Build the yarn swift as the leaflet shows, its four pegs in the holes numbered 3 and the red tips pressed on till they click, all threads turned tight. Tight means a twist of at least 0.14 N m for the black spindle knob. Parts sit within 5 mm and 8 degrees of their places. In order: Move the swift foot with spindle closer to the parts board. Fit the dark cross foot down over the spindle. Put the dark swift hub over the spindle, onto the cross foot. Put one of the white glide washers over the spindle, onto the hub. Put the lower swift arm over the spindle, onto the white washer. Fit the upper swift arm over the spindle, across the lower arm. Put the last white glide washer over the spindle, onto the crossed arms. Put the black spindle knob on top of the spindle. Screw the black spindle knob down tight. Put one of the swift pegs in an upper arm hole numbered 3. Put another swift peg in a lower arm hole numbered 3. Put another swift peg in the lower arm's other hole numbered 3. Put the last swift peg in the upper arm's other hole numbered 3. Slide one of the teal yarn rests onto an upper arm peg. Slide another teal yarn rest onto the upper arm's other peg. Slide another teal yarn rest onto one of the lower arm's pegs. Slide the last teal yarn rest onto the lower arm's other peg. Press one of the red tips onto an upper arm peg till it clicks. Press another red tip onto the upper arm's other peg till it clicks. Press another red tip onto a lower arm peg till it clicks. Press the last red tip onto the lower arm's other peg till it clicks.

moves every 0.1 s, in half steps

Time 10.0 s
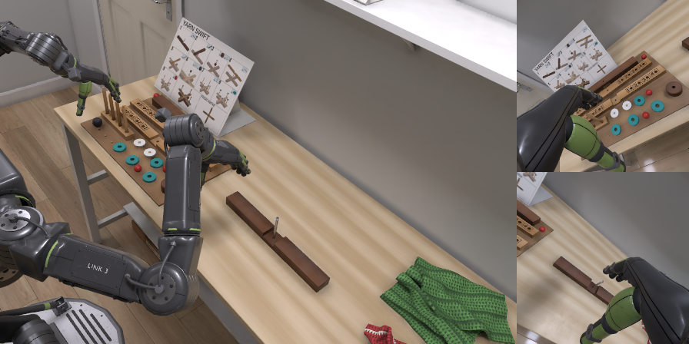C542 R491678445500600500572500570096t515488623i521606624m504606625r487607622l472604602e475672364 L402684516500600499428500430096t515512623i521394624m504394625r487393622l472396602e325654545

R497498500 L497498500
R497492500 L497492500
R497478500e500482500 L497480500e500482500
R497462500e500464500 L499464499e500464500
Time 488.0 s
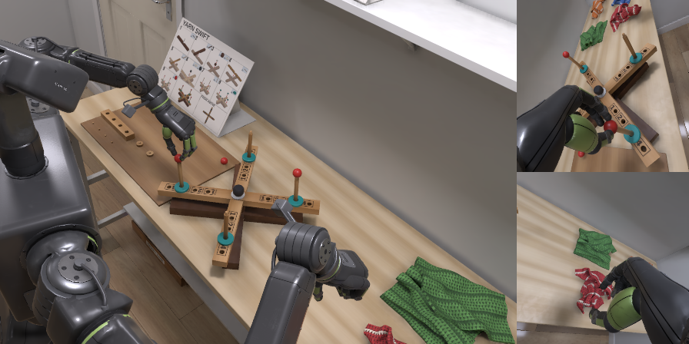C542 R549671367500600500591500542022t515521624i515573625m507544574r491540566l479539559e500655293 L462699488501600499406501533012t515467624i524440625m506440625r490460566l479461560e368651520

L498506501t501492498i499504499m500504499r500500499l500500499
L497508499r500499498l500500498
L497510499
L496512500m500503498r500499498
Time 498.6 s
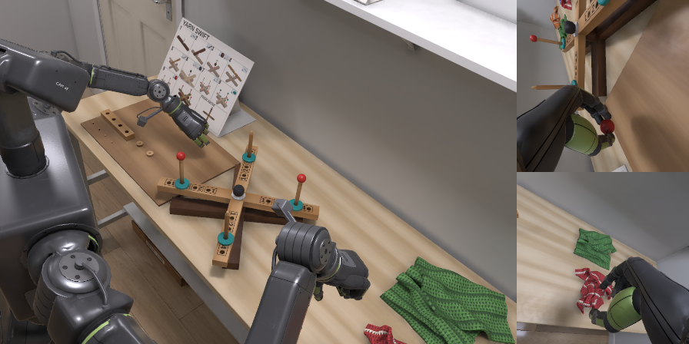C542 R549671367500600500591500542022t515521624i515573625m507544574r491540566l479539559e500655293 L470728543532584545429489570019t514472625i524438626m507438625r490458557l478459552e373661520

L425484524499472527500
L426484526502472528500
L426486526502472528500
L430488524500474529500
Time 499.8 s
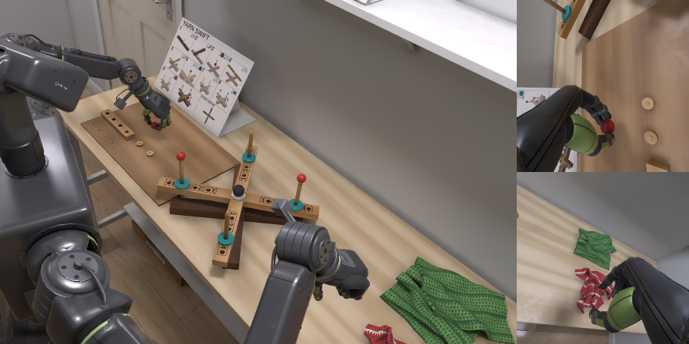C542 R549671367500600500591500542022t515521624i515573625m507544574r491540566l479539559e500655293 L432727556481594529404477513019t514472625i524438626m507438625r490458557l478459552e357648516

L458502513489464494500
L458502515488466492500
L458502515488466492500
L460502514489464494500
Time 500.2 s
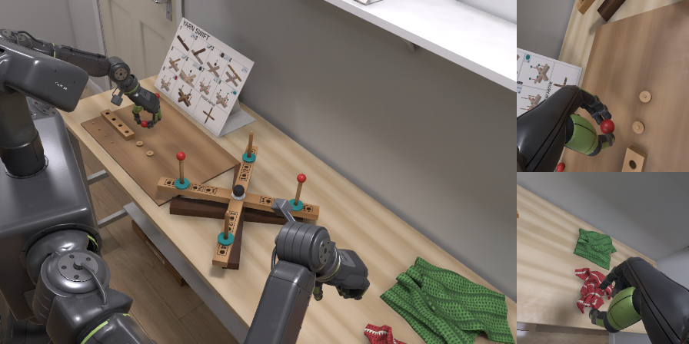C542 R549671367500600500591500542022t515521624i515573625m507544574r491540566l479539559e500655293 L423728559480597515402482489019t514472625i524438626m507438625r490458557l478459552e354645513

L458502515489464494500e482494491
L458502513489466494500
L462502513489464494500
L463504511489464494500
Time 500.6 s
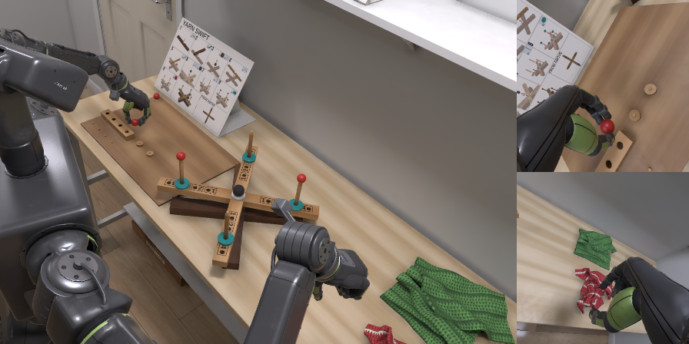C542 R549671367500600500591500542022t515521624i515573625m507544574r491540566l479539559e500655293 L414729561482598501408484465019t514472625i524438626m507438625r490458557l478459552e351643512

L471502509489464494500
L476502509489464494500
L475510507489466494500
L467522509491470495500
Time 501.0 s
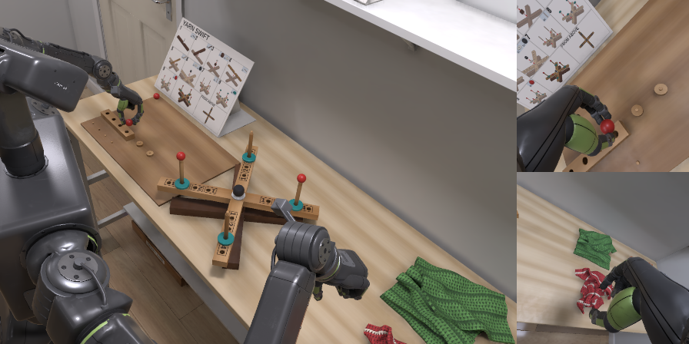C542 R549671367500600500591500542022t515521624i515573625m507544574r491540566l479539559e500655293 L409731563488599488419484444019t514472625i524438626m507438625r490458557l478459552e349642511

L471526509493476494500
L484522503494484496500
L496512500497490499500
hold
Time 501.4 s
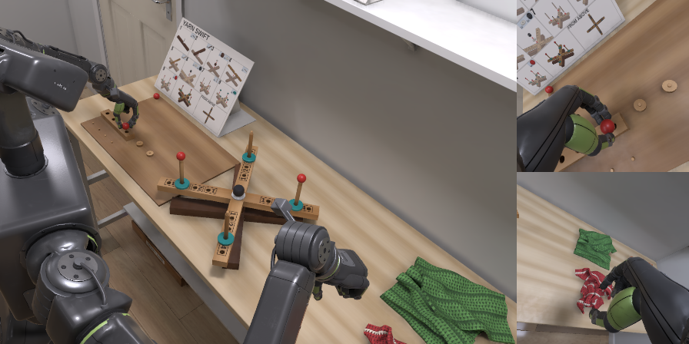C542 R549671367500600500591500542022t515521624i515573625m507544574r491540566l479539559e500655293 L406735564492598483426483435019t514472625i524438626m507438625r490458557l478459552e350643511

hold
L499498498500500500500
L499498498
hold
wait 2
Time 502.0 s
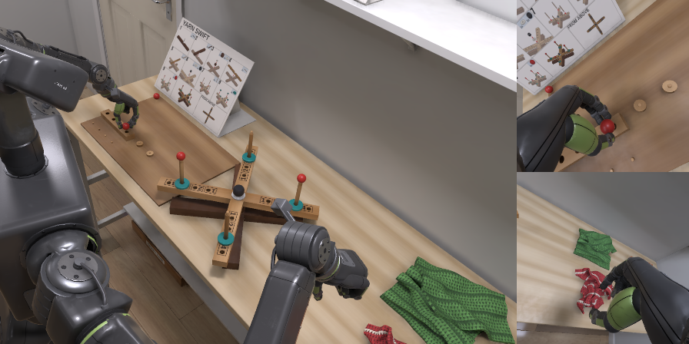C542 R549671367500600500591500542022t515521624i515573625m507544574r491540566l479539559e500655293 L406736564492598483426483435019t514472625i524438626m507438625r490458557l478459552e350643511

L500496496
hold
L501496497
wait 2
L499498498
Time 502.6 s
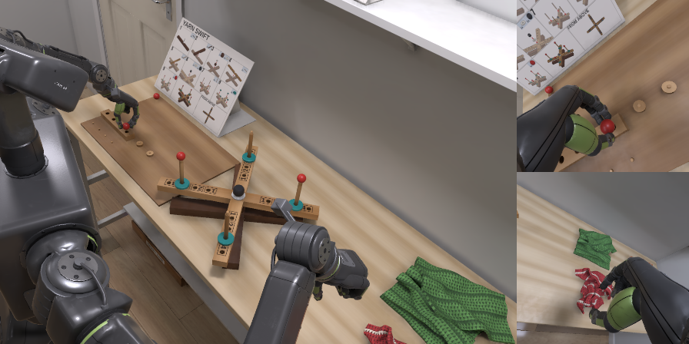C542 R549671367500600500591500542022t515521624i515573625m507544574r491540566l479539559e500655293 L406735564492598483426483435019t514472625i524438626m507438625r490458557l478459552e350642511

L499502498
L499506498
L499508498
L499506498
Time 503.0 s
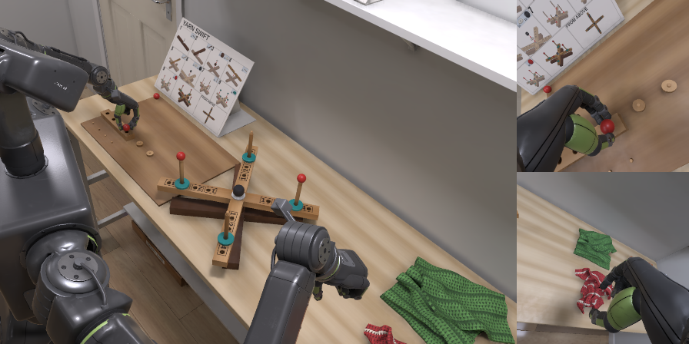C542 R549671367500600500591500542022t515521624i515573625m507544574r491540566l479539559e500655293 L406737564492598483426483435019t514472625i524438626m507438625r490458557l478459552e351643512

L499504498
L499504498
L499504498
L498504496
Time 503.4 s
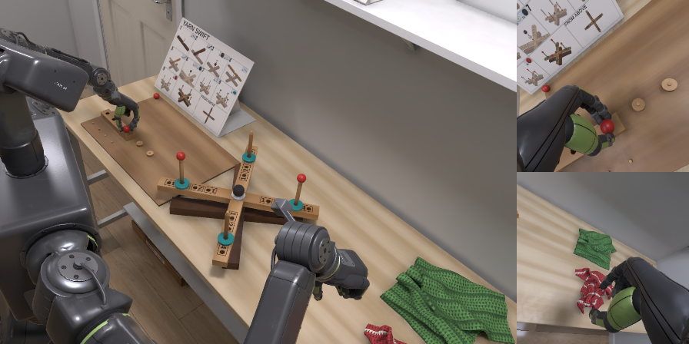C542 R549671367500600500591500542022t515521624i515573625m507544574r491540566l479539559e500655293 L406738564492598483426483435019t514472625i524438626m507438625r490458557l478459552e351644512

L499504498
L501504497
L499496498t502491497
hold
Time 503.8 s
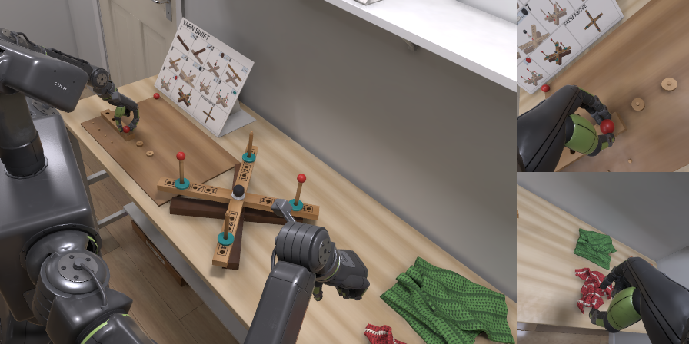C542 R549671367500600500591500542022t515521624i515573625m507544574r491540566l479539559e500655293 L406738564492598483426483435019t515472625i524438626m507438625r490458557l478459552e351644512

L499498498
hold
hold
hold
Lt501495499i500503499m500502499
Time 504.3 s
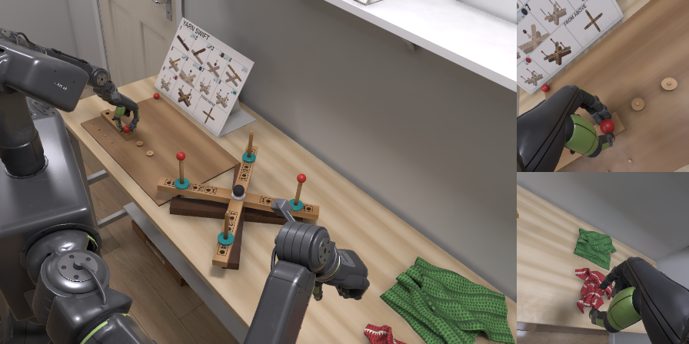C542 R549671367500600500591500542022t515521624i515573625m507544574r491540566l479539559e500655293 L406739564492598483426483435019t515472624i524438626m507438625r490458557l478459552e351644512

Lt500499500i500501500m500501500
Lt500502500i500498500m500498500
Lt500504500i500496500m500496500
Li500495500m500495500
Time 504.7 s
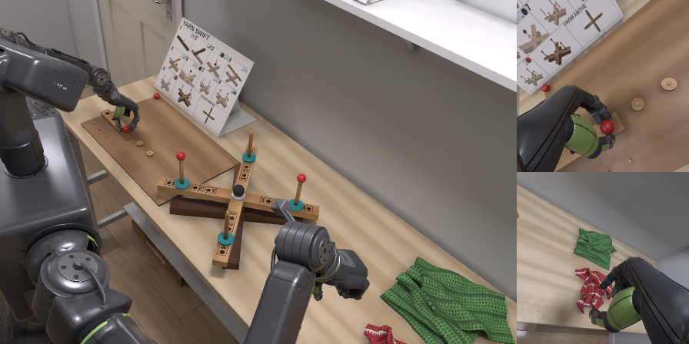C542 R549671367500600500591500542022t515521624i515573625m507544574r491540566l479539559e500655293 L406739564492598483426483435023t515474624i524437626m507437625r490458557l478459552e351644512

hold
Lt500499500
Lt500499500
Lt500503500i500494500m500492500r500502502l500501502
Lm500491501r500503504l501503503
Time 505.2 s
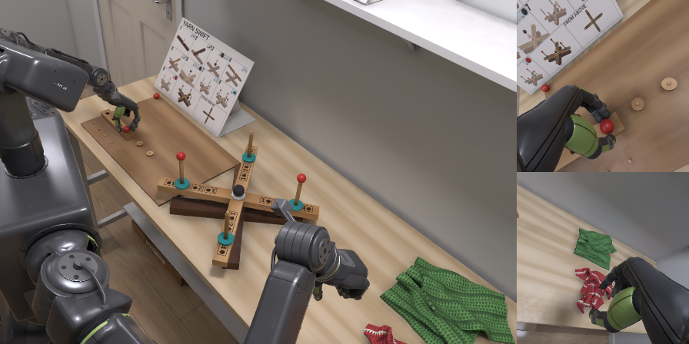C542 R549671367500600500591500542022t515521624i515573625m507544574r491540566l479539559e500655293 L406739564492598483426483435028t515476624i524432626m507433625r490458557l478459552e351644512

Lm500491501r500501506l500502505
Lm500498500r500500505l500500504
L499498498501498502500r500500503l500500503
L501496497504496505500m500502500r500500502
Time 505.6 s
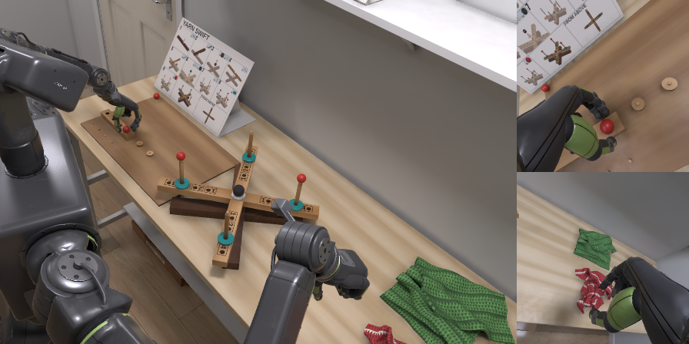C542 R549671367500600500591500542022t515521624i515573625m507544574r491540566l479539559e500655293 L406739564492598483426483435037t515479624i524427626m507426625r490460563l478461557e351644512

L500496496509492509500r500500502l501500502
L500494496511490510500r500500502
L501494497512488512500r500500502
L501494497515488513500l500500501
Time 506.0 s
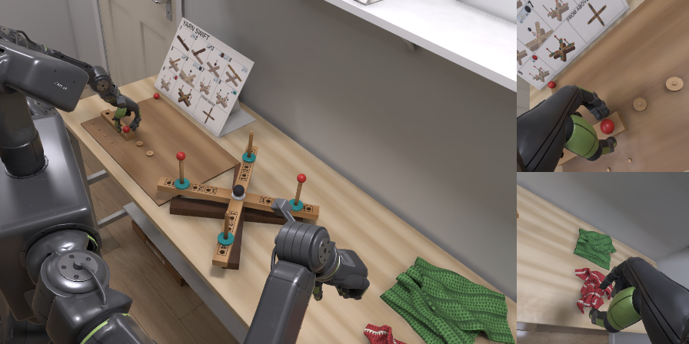C542 R549671367500600500591500542022t515521624i515573625m507544574r491540566l479539559e500655293 L406738564485598489432482429037t515479624i524427626m507427626r490460565l479461559e351642512

L503496497516486515500
L503494497517484517500
L504494498517484518500
L504496498519484518500
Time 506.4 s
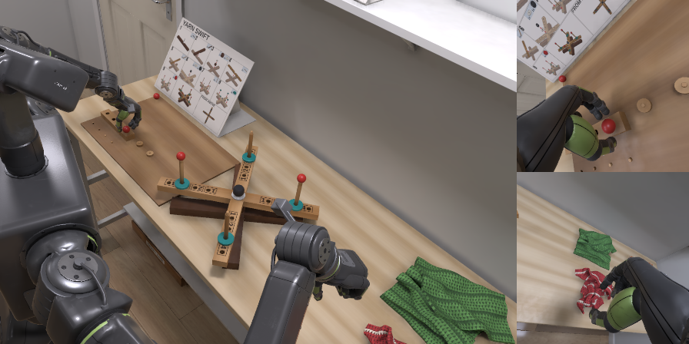C542 R549671367500600500591500542022t515521624i515573625m507544574r491540566l479539559e500655293 L406738563474596498442483420037t515479624i524427626m507427626r490460566l479461559e352643513

L503496497520482519500
L503496497520482519500
L505498496520482519500
L505500496520482519500
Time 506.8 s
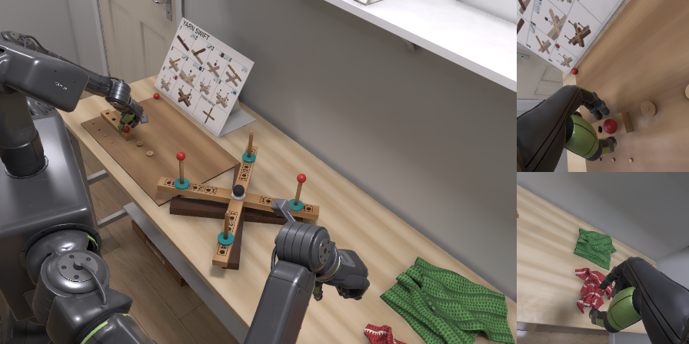C542 R549671367500600500591500542022t515521624i515573625m507544574r491540566l479539559e500655293 L406737563460591508456488411037t515479624i524427626m507427626r490460566l479461559e356647515

L505500496519484518500
L503500497517484518500
L503502497517484518500
L503502497517484518500
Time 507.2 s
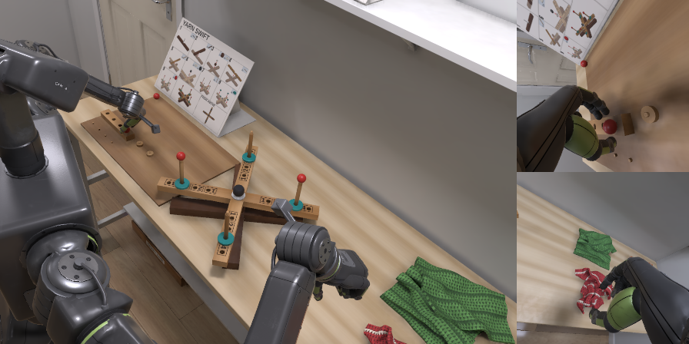C542 R549671367500600500591500542022t515521624i515573625m507544574r491540566l479539559e500655293 L407738563447583514468495405037t515479624i524427626m507427626r490460566l479461559e363654518

L502502495517484518500
L502502495517486517500
L501504497516486515500
L501504497513488514500
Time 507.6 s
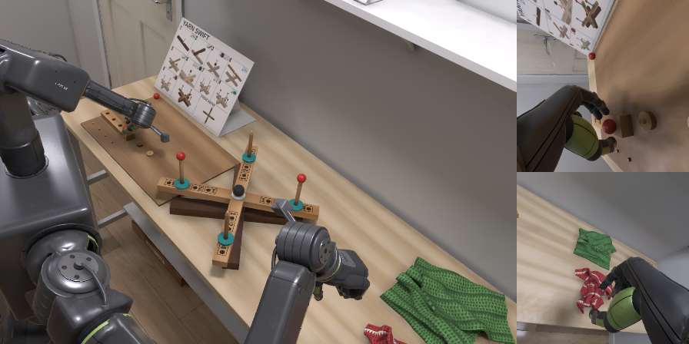C542 R549671367500600500591500542022t515521624i515573625m507544574r491540566l479539559e500655293 L407738563435574517479504402037t515479624i524427626m507427626r490460566l479461559e370662519

L501502497510490513500
L501502497510492511500
L501500497508494507500
L499500498
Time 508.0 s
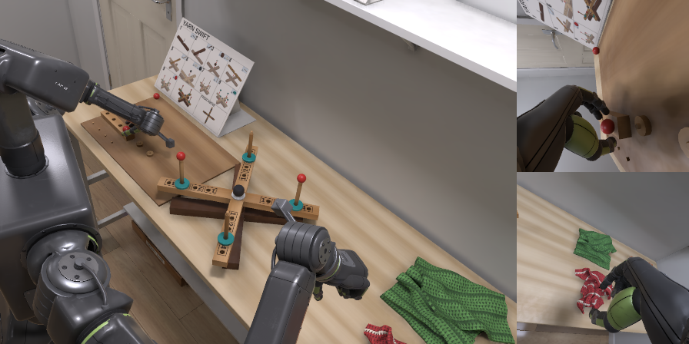C542 R549671367500600500591500542022t515521624i515573625m507544574r491540566l479539559e500655293 L407739563428568518485509402037t515479624i524427626m507427626r490460566l479461559e375667520

hold
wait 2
Lt500498500i500503500m500502500
Lt501493499i499505499m500504499r500500498l500500499
L497498499t500495500i500507500m500506500r499500500l501500500
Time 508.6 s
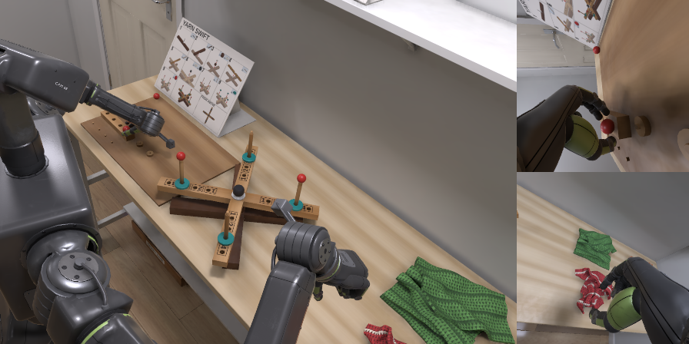C542 R549671367500600500591500542022t515521624i515573625m507544574r491540566l479539559e500655293 L407739563428567518485510402033t515477624i524429626m507429625r490460566l479461559e375667520

Lt500496500i500506500m500505500l500500501
Lt500498500i500505500m500505500r500500501l500500501
Lt500497500i500506500m500505500
Lt500497500i500501499m500505500
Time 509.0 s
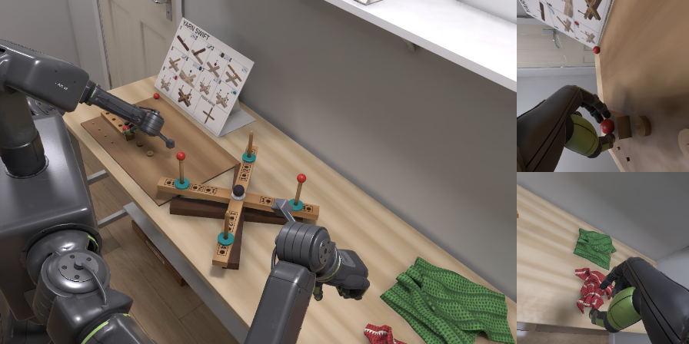C542 R549671367500600500591500542022t515521624i515573625m507544574r491540566l479539559e500655293 L407739563428567518485510402023t515473624i524434626m507435625r490460566l478461560e375667520

L498498496t500497500m500505500
Lt500501500m500503500
Lt500497499i499506499m500502499l500500499
Lt500494498i499508499m500503498r500500497l501500497
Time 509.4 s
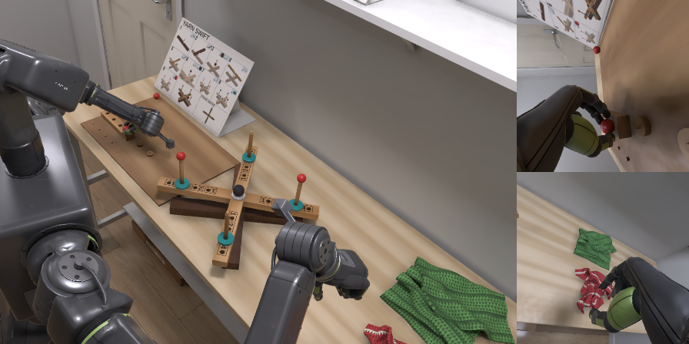C542 R549671367500600500591500542022t515521624i515573625m507544574r491540566l479539559e500655293 L407739563428567518485510402021t515472624i524434625m507438626r490460566l478461560e375667520

Lt500495499i499507499
Lt500495499r500500497
Lr500500497l500500498
Lr500500497l500500498
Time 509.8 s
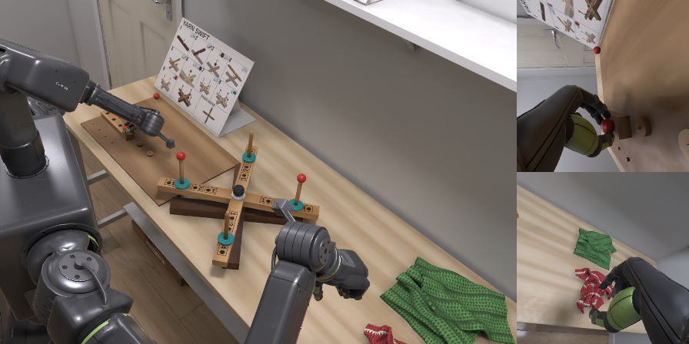C542 R549671367500600500591500542022t515521624i515573625m507544574r491540566l479539559e500655293 L407739563428567518485510402019t515470624i524435626m507438625r490460563l479461557e375667520

Ll500500498
Lt501495499r500499498l500499498
L497498497
L499494498501500502500i499507498
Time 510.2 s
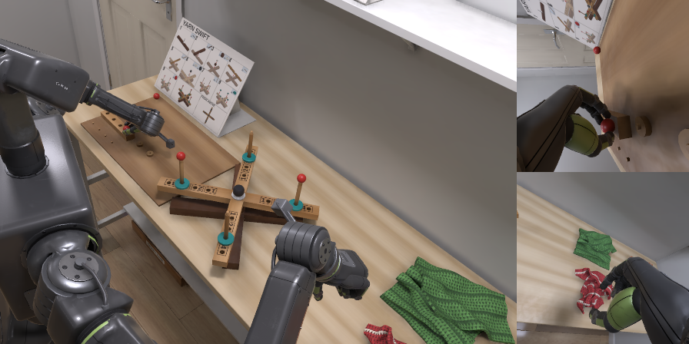C542 R549671367500600500591500542022t515521624i515573625m507544574r491540566l479539559e500655293 L407739563428567518485510402018t515470624i524436626m507438625r490459560l479460554e375667520

L501488497502502504500r499499499l500499499
L504484498502504504500t501493498m499503499r500499498
L504480500502506504500t501491498i499506499m499504499l500499498
L503480501503506505500t501494499i500504500m500502500r500499498
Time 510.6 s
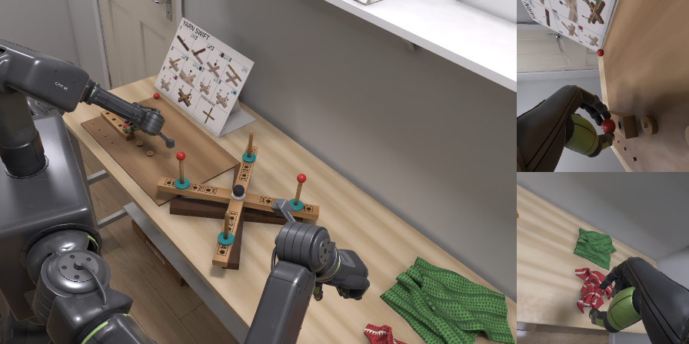C542 R549671367500600500591500542022t515521624i515573625m507544574r491540566l479539559e500655293 L408736563427565521482510402017t515470624i524437625m506439625r490458558l478459553e375666520

L502482499503504505500i500504499
L502486499502504504500
L502488499
hold
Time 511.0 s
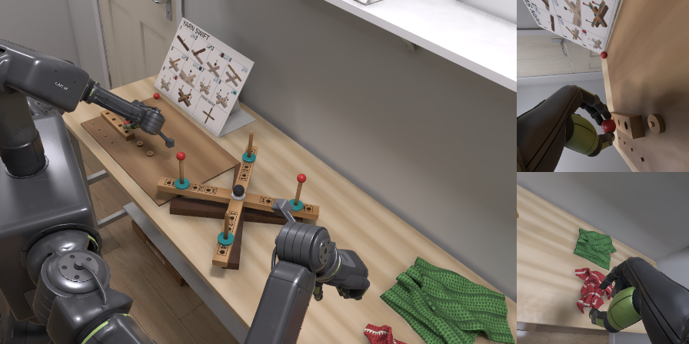C542 R549671367500600500591500542022t515521624i515573625m507544574r491540566l479539559e500655293 L409733563426563523479511403017t515470624i524437625m507439625r490458557l478459552e375665520

hold
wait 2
L507490492497498497500
L517480485492494493500
L526472479487490486500
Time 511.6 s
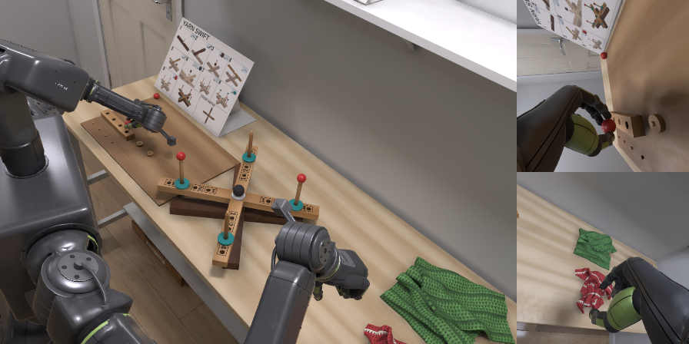C542 R549671367500600500591500542022t515521624i515573625m507544574r491540566l479539559e500655293 L410732562427565520481509402017t515470624i524437625m507439625r490458557l478459552e375665520

L532468474482488480500
L538464469478486477500
L543462465476486478500
L548460460474488477500
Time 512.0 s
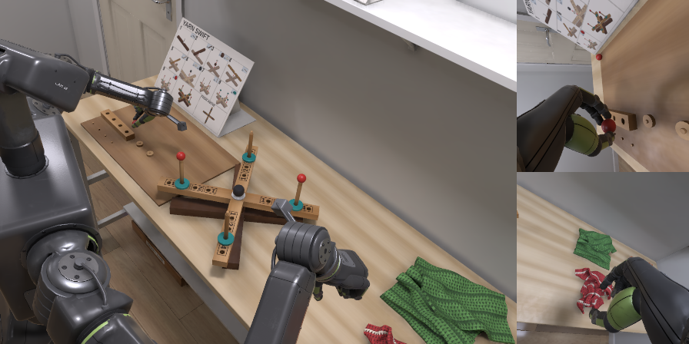C542 R549671367500600500591500542022t515521624i515573625m507544574r491540566l479539559e500655293 L419725555437578503491496401017t515470624i524437625m507439625r490458557l478459552e375662520

L550456457471490476500
L551450454471490476500
L551448454472492478500t501493498i499505499
L552444451472494478500t501492498m500502499
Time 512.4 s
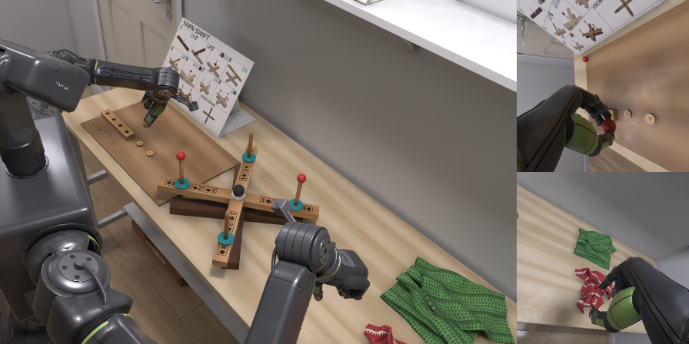C542 R549671367500600500591500542022t515521624i515573625m507544574r491540566l479539559e500655293 L431715545452586482495477403017t515470624i524437625m507439625r490458557l478459552e377661521

L553440449471494476500t501491498i499506499m500503499r500499499l500500499e518486505
L551438448471496476500
L548438447470498479500t501490497i498507498m500504498
L546438441468500479500
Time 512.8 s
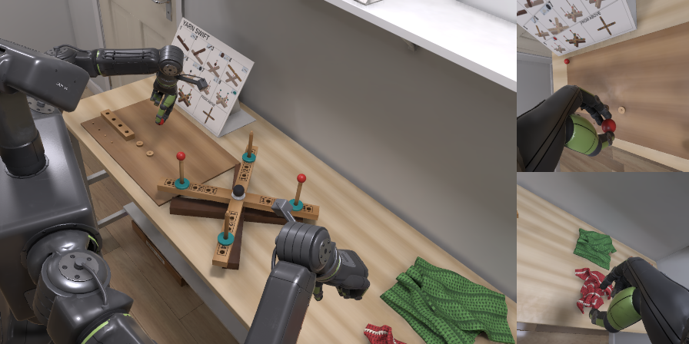C542 R549671367500600500591500542022t515521624i515573625m507544574r491540566l479539559e500655293 L443703533468587462492458410016t515470624i524437626m507439625r490457556l478459551e381658522

L544442438468502479500
L539450431467504482500
L533456429465506487500e521494503
L529460429464506488500e519488502
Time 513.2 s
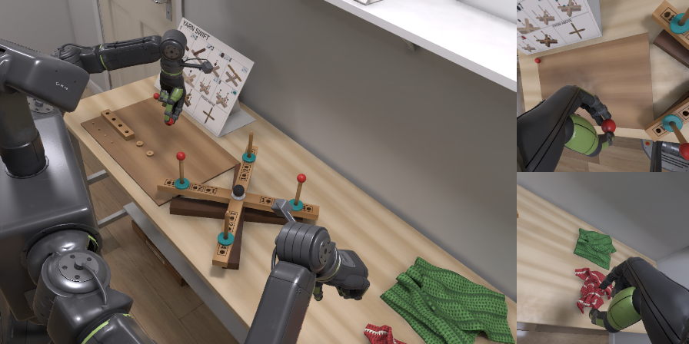C542 R549671367500600500591500542022t515521624i515573625m507544574r491540566l479539559e500655293 L452691517477579443483439423016t515470624i524437626m507440625r490457556l478459551e385658523

L524464429464508490500
L520468429465510492500
L515470429465510492500
L512466431464510493500
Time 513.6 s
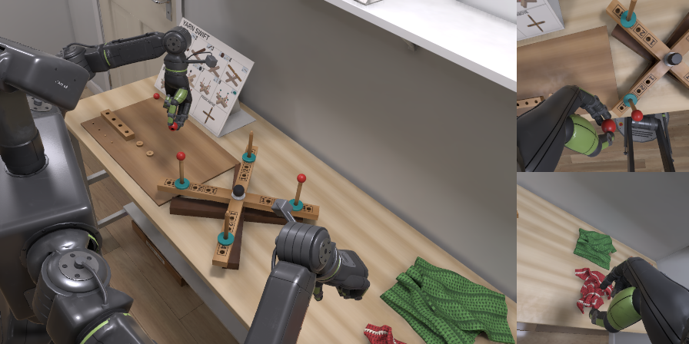C542 R549671367500600500591500542022t515521624i515573625m507544574r491540566l479539559e500655292 L457684501477563426474423443016t515470624i524437626m507440625r490457556l478459551e389658523

L510464431464510493500
L507464435465512492500
L504464438465512492500m499503500
L499462441464512494500
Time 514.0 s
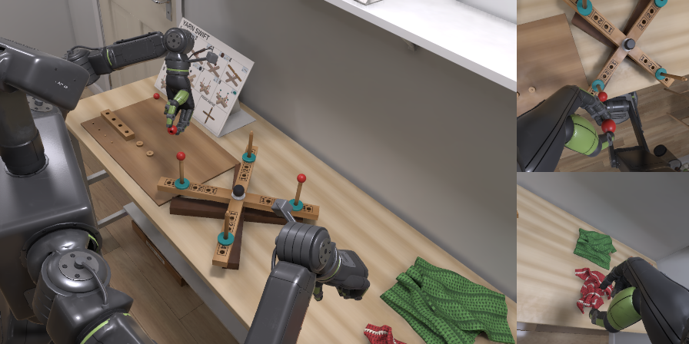C542 R549671367500600500591500542022t515521624i515573625m507544574r491540566l479539559e500655292 L459677488474546415466413464016t515470624i524437626m507440625r490457556l478459551e392660523

L496460444464514494500
L493460448466514494500e507504501
L491460451466514494500
L486458456466514494500
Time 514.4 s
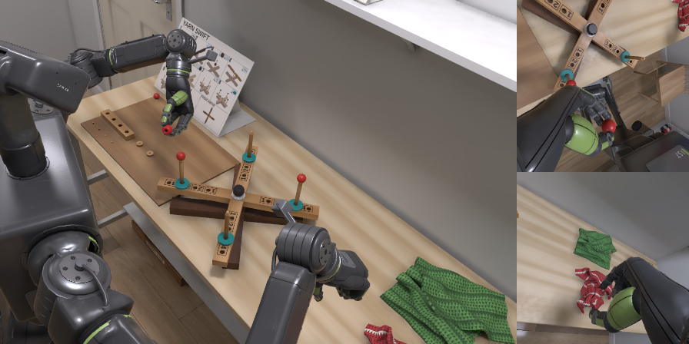C542 R549671367500600500591500542022t515521624i515573625m507544574r491540566l479539559e500656293 L458666475465522409460409494016t515470624i523437626m506440626r490457556l478459551e393661523

L484456461466516494500
L481456465467518495500
L479456470467518495500
L479460474469516495500
